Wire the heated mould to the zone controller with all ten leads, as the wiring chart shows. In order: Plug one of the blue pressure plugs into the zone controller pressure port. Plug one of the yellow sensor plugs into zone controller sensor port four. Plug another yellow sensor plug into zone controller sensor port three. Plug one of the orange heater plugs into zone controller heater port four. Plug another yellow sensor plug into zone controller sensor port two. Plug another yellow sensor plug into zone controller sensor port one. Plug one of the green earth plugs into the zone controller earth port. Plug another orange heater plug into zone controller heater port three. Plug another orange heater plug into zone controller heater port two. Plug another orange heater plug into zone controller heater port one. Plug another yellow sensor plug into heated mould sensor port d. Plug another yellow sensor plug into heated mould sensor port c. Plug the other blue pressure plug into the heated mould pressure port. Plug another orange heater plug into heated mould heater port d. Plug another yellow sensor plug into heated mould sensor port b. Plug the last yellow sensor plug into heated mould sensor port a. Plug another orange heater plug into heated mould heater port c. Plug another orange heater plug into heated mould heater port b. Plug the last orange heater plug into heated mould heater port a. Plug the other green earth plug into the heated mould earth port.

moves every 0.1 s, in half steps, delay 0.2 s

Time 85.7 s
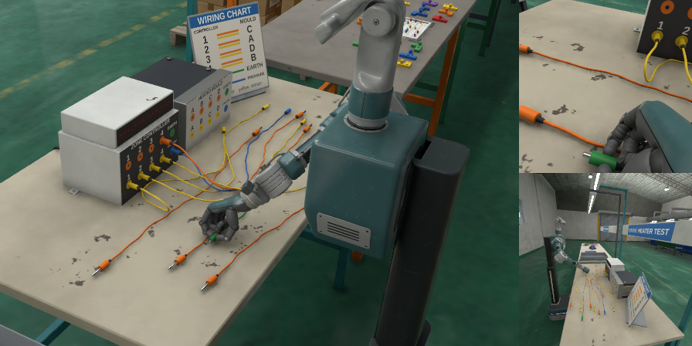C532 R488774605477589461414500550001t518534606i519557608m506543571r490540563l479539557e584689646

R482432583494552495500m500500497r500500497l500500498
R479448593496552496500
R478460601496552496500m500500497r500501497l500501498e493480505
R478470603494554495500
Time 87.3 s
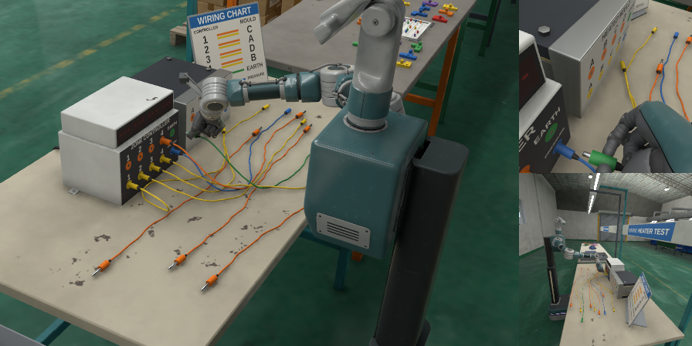C532 R466749686456590501542520589002t518534606i519557608m506545562r490543556l478542551e557686647

hold
hold
hold
R492500501502500504500
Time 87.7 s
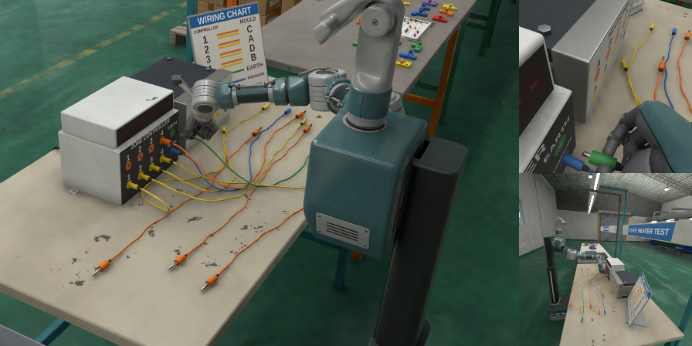C532 R465751687456590502543519588002t518534606i519557608m506545562r490543556l478542551e555687646

R483502504503500508500
R479504506505500510500
R481502507505500510500
R483500504
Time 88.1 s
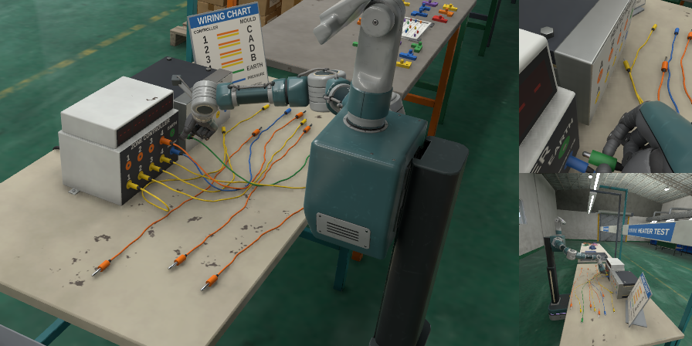C532 R462752688453588504543519588002t518534606i519557608m506545562r490543556l478542551e554688645

R489498504
R490496502
R490498502
R494498500
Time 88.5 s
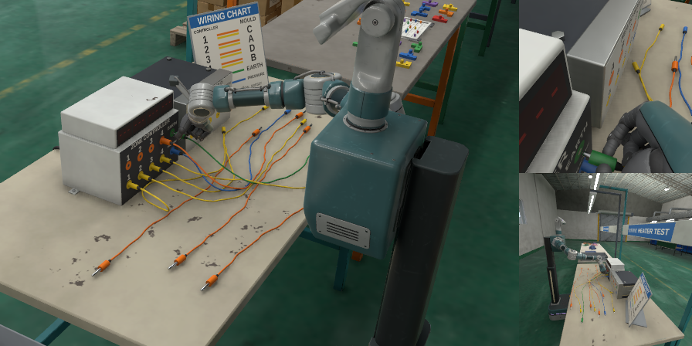C532 R458752690450587505542519589002t518534606i519557608m506545562r490543556l478542551e551689644

hold
hold
hold
hold
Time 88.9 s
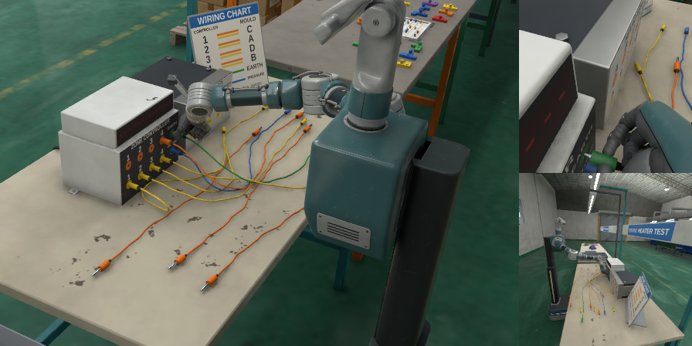C532 R458752690450586505542519589002t517534606i518557608m506545562r490543556l478542551e551689644

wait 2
R496496496t503517490i504483489
R491496495t504523486i505478484
R487496497t504523485
R483496495t504524485i506477483
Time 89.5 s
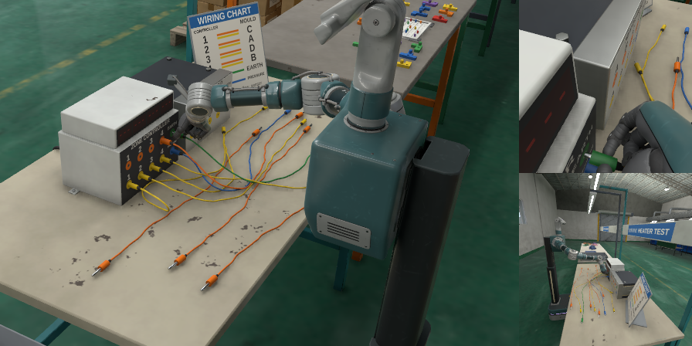C532 R458752690450587505542519589002t517534606i518557608m506545562r490543556l478542551e550689644

R480494496
R477494496i506476482
R472494499e475494492
R466494499
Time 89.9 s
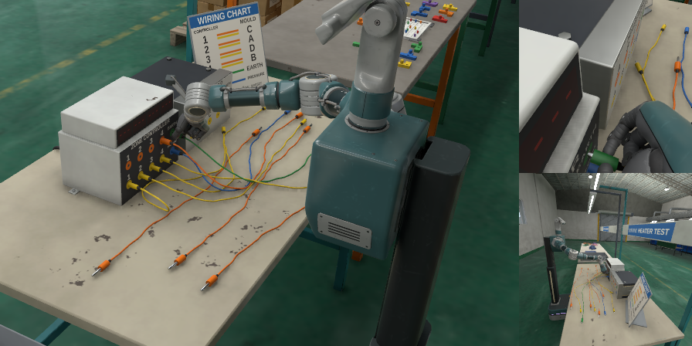C532 R457752691451587506543519588001t516535606i518557608m506545562r490543556l478542551e548690643

R469492499
R479496497
R487498499500498503500
R495498503
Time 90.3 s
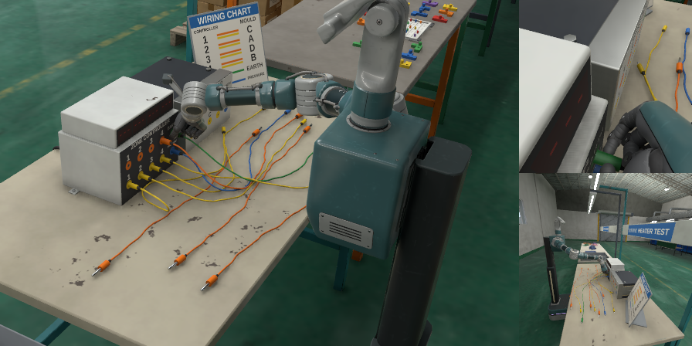C532 R455752691451587506543519588000t514536605i518558608m506545562r490543556l478542551e546689642

R495498503
hold
hold
R496498496t503512494i503486493
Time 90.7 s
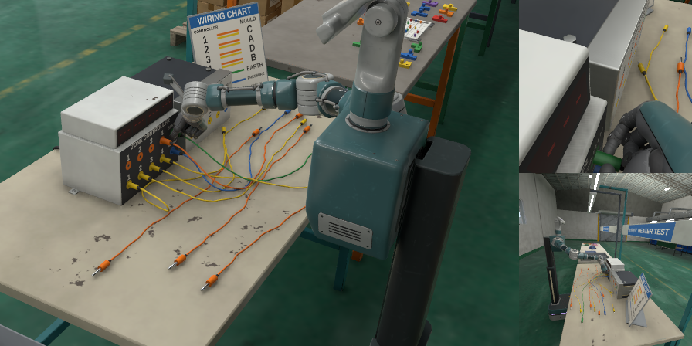C532 R455752691450586506543519588001t515536605i518558608m506545562r490543556l478542551e547689643

R502498494t500501500i500499500
R502500494t500499500i500501500
R504498493t500498500i500502500
R508484488t500498500i500501500
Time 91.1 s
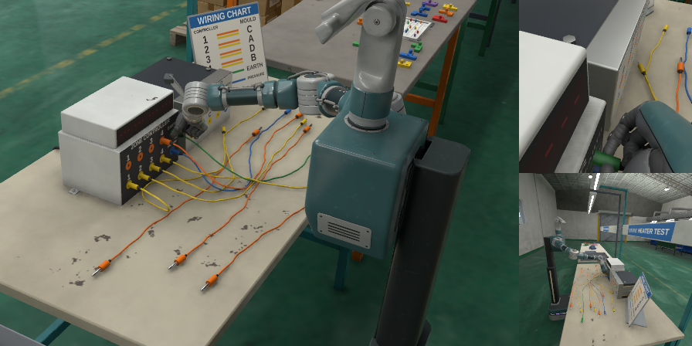C532 R455752691449586506542519589002t515535606i518558609m506545562r490543556l478542551e548689643

R510468477500496500500t500497500i500502500
R502460440503482500500t500492501i499508499m500499504r500498504l500499503
R493464403504466501500t501494501i499507497m500498507r500499503e532486512
R482482382506456502500t502496500i499505498m500499508r500498507l501498506e525492508
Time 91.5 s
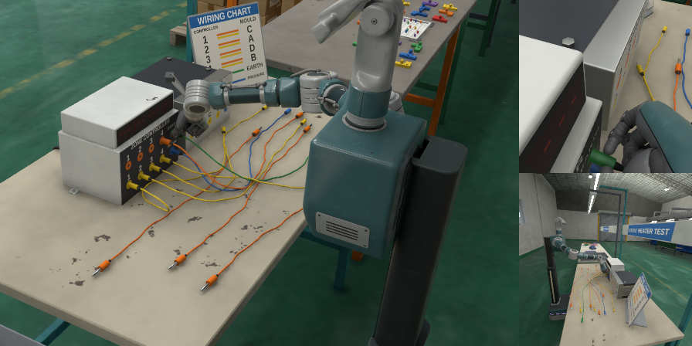C532 R457748688450586505540519590007t515532606i518563610m506545562r490543556l478542551e553687645

R473502380506452502500t502500500i500501500m500500507l500499503e514504502
R470514380506452500500i500498500m500500505r500500504l500500503e500512497
R470512380506452500500r500500502l500500502e496510496
R470510380506450502500t501500500i500499500r500500502e491510495
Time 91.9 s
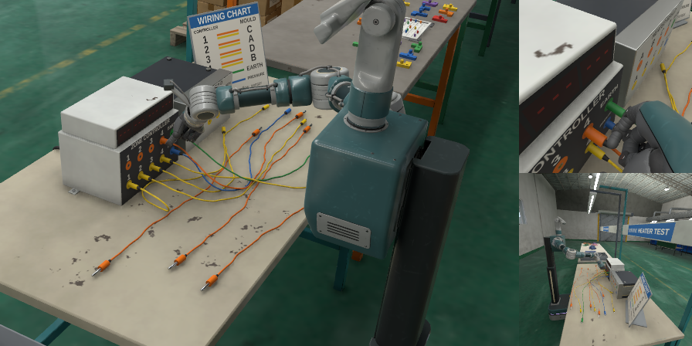C532 R452746664449586492509515598014t516527606i517568608m506544572r490541563l478540556e556687646

R473512380506450502500m500500501e487510494
R471512378506452502500r500500502l501500501e478512491
R469510379506452502500e470512489
R469512381506452502500e467514486
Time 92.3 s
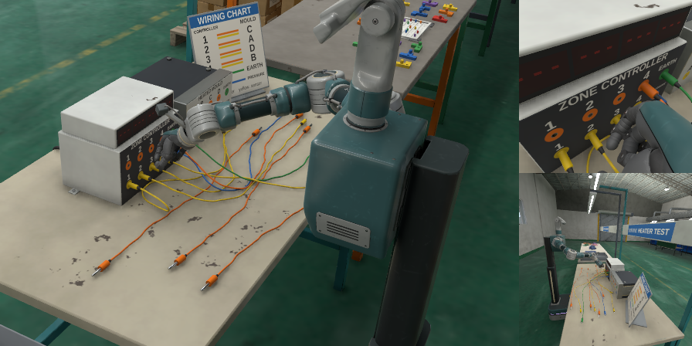C532 R445749638454586478473510596013t517527606i517567608m506543574r490541565l478540558e553689645

R469514381506452502500l500499501e459514483
R470522383506452502500e456516480
R470528383506452502500e453520474
R470538386507452501500e449520470
